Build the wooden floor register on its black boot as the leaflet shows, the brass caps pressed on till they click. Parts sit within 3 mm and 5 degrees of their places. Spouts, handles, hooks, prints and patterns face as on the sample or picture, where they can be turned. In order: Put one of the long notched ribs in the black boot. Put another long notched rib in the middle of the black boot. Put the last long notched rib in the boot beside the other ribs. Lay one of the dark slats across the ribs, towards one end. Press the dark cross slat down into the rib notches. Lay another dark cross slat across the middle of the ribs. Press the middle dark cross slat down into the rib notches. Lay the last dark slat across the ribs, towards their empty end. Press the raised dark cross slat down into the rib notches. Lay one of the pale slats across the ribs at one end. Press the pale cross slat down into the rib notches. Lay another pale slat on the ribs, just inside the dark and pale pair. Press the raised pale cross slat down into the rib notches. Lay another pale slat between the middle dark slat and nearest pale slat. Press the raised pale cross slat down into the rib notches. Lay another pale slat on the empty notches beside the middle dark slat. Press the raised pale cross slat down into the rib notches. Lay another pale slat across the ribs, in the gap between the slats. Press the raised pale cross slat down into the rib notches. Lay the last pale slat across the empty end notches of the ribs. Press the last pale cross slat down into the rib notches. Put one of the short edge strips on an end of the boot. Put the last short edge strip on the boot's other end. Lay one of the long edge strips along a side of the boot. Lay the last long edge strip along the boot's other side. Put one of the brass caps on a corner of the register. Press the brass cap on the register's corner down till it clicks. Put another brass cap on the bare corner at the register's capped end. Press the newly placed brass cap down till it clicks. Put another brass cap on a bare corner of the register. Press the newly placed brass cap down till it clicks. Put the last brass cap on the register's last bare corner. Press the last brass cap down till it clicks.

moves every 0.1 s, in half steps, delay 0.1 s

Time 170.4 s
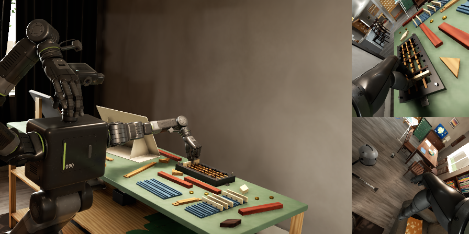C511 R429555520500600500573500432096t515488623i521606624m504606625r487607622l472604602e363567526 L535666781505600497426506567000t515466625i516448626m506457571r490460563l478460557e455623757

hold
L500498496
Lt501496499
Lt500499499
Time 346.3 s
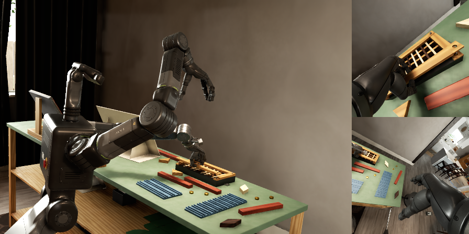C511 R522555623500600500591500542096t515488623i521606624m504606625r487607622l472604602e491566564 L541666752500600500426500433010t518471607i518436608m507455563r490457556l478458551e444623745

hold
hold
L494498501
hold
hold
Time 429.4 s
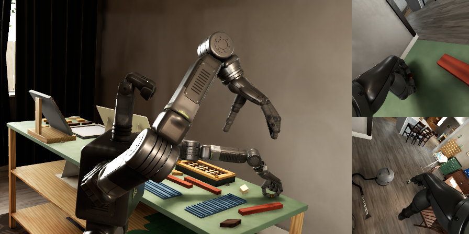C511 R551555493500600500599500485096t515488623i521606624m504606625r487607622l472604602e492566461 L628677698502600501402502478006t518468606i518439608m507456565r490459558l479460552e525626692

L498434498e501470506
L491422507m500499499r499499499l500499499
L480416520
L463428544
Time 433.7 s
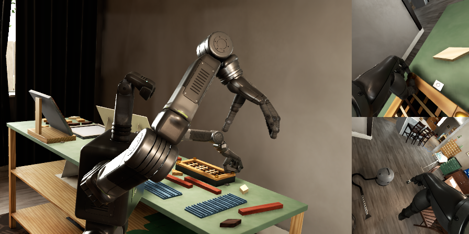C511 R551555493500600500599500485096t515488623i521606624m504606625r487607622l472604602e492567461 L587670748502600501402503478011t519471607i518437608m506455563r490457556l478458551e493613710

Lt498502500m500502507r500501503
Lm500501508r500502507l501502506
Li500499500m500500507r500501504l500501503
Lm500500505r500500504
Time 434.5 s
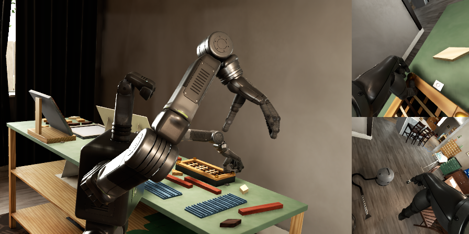C511 R551555493500600500599500485096t515488623i521606624m504606625r487607622l472604602e492567461 L587669748502600501402502478015t517474607i517432608m506457574r490459564l478460558e493613710

L510480499501500492500r500501501
L514490500503500488500r500501501
L516496500503500488500
L516496500503500488500
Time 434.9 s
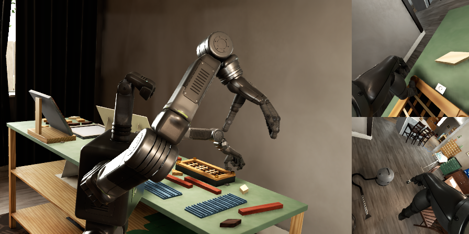C511 R551555493500600500599500485096t515488623i521606624m504606625r487607622l472604602e492567461 L590666748508600502403508478015t517474607i517432608m506457574r490460566l479460559e492612710

L516496500503500488500
L512502499503500490500
L506512499
L500518498
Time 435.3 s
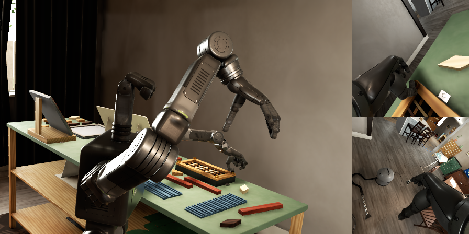C511 R551555493500600500599500485096t515488623i521606624m504606625r487607622l472604602e492567461 L593666748515599504404515478015t517474606i517432608m506457574r490460566l479460559e492613710

L500524498
L502532498
L502538498
L504542498
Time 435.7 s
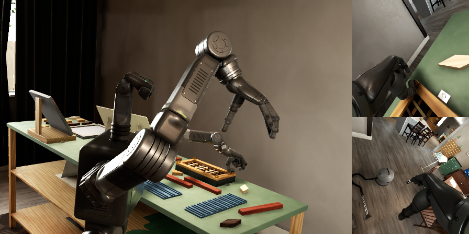C511 R550555493500600500599500485096t515488623i521606624m504606625r487607622l472604602e492566461 L592667748516599504404516478013t517472603i517432608m506457574r490460566l479460559e493613710

L506544499
L508548499t500504505
L508550499t500505506
L508552499t500505507
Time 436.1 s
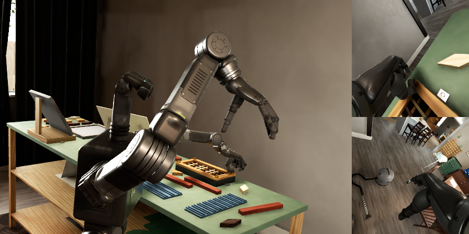C511 R549555492500600500599500485096t515488623i521606624m504606625r487607622l472604602e492566461 L592668748516599504404516477012t517471601i517432608m506457574r490460566l479460559e493614710

Lt500506508
Lt500507509
Lt500508510
hold
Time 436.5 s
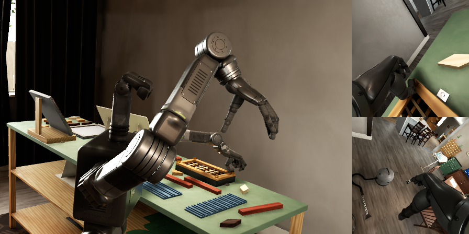C511 R549555492500600500599500485096t515488623i521606624m504606625r487607622l472604602e492566461 L592668748515599504404516477012t517471601i517432608m506457574r490460566l479460559e494614710

L508544499t500509510
L508530499t500510510
L508514499
L506496499500502500500t501511509
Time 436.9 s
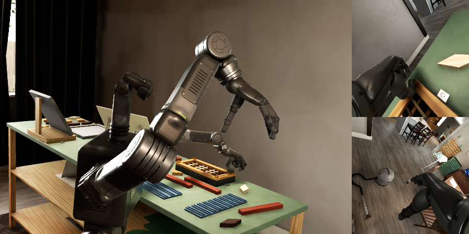C511 R550555492500600500599500485096t515488623i521606624m504606625r487607622l472604602e492566461 L592667748515599504404515477012t517472604i517432608m506457574r490460566l479460559e494614710

L498492498500502502500
L487496494499502506500
L479500494499500510500
L477502493497500512500t500505501
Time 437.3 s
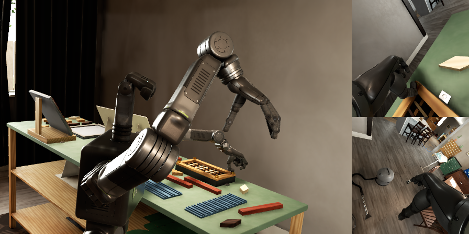C511 R551555494500600500599500485096t515488623i521606624m504606625r487607622l472604602e492566461 L592666748511599503403511478018t517477611i517432608m506457574r490460566l479460559e493612710

L481504494497500512500t500504500
L485508494497500510500t500498497
L490512497499500508500t500494495
L494518497
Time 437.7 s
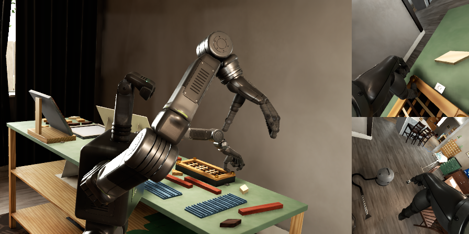C511 R550555494500600500599500485096t515488623i521606624m504606625r487607622l472604602e492566461 L588667747504600501403504478020t518479610i517432608m506457574r490460566l479460559e492612710

L498514498t500496497
L498506498
hold
hold
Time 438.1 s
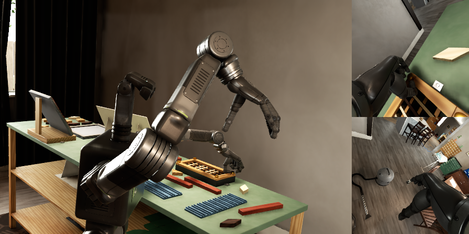C511 R551555493500600500599500485096t515488623i521606624m504606625r487607622l472604602e492566461 L587670747502600501402503478015t518474606i517432608m506457574r490460566l479460559e493613710

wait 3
L500500498
hold
hold
L500498496t499499500i500503500
Lt500497500i501505500
L500498498
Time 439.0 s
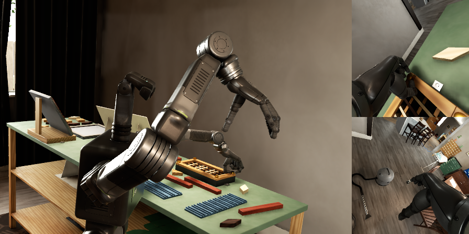C511 R550555493500600500599500485096t515488623i521606624m504606625r487607622l472604602e492566461 L587670747502600501402502478013t517473606i517434608m506457574r490460566l479460559e493613710

Lt500497500i500502500
Lt500497500i499500500
Lt500501500i500502499
Lm500500498r500500498l500500499
Lt500501500i500503499l500500498
Lm500500497r500500497
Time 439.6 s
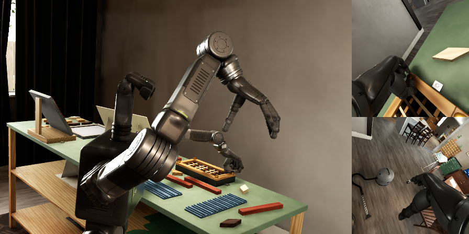C511 R551555493500600500599500485096t515488623i521606624m504606625r487607622l472604602e492566461 L588670747502600501402502478011t517472606i517435608m507457572r490460564l479460558e493613710

hold
Ll500500499
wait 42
L498496498
L498494498
L498492498
hold
Lt500499500i500503499
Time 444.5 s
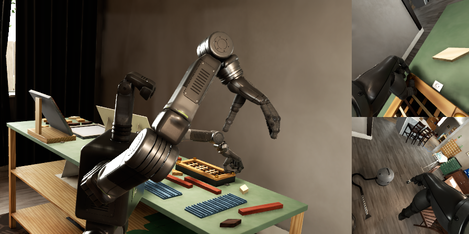C511 R551555494500600500599500485096t515488623i521606624m504606625r487607622l472604602e492567461 L587670747502600501402502478010t517472606i518436608m507457571r490460563l478460557e493613710

Li500502500
hold
Lt500499500
Lt500499499i500502499
Lt500498499
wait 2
L500486498t501500500i500501500
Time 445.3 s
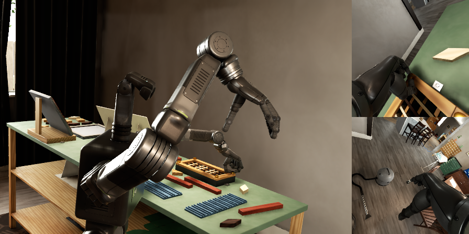C511 R551555493500600500599500485096t515488623i521606624m504606625r487607622l472604602e492567461 L587669747502600501402502478007t517470606i518438607m507457570r490460563l478460557e493613710

L500474498t500501500i500501500
L500454498t500502500i500499500
L496440496t499504500i499495500m500500501r500500501l500500501
L482428482t499509500i499489500m500500502r500500502
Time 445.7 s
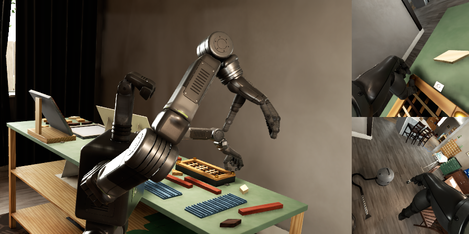C511 R551555494500600500599500485096t515488623i521606624m504606625r487607622l472604602e492567461 L588663747502600501402503478009t517471606i518438608m507457571r490460563l478460557e492612710

L468418466t498513503i498485500l500500502
L451416452t497514508i497483507m500500502r500500502e432462512
L444418445t497512511i498486511m500500502e427468508
L440422441t498508508l501500501
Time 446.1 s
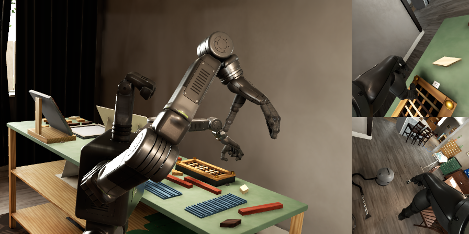C511 R551555493500600500599500485096t515488623i521606624m504606625r487607622l472604602e492567461 L582650742503600501402503478029t516483609i516423609m507457573r490460565l478460558e484606712

L444426443r500500501
L451434450t499502501
L462446459t501501500
L473460469
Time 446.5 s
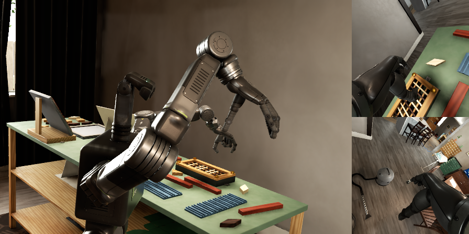C511 R550555493500600500599500485096t515488623i521606624m504606625r487607622l472604602e492567461 L570634730503600501403503478041t513492617i515415619m507457574r490460566l479461559e468600712

L484474480
L491486489t501500500
L497492494
L499494494
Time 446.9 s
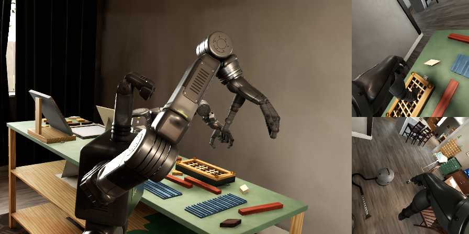C511 R550555494500600500599500485096t515488623i521606624m504606625r487607622l472604602e492566461 L566629726503600501402503478041t515492617i515415619m507457574r490460566l479461559e466599712

hold
hold
hold
hold
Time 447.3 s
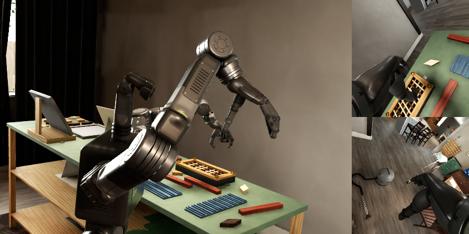C511 R550555493500600500599500485096t515488623i521606624m504606625r487607622l472604602e492567461 L566629726502600501402503478041t515492617i515415619m507457574r490460566l479461559e466599712

hold
hold
L500498498
hold
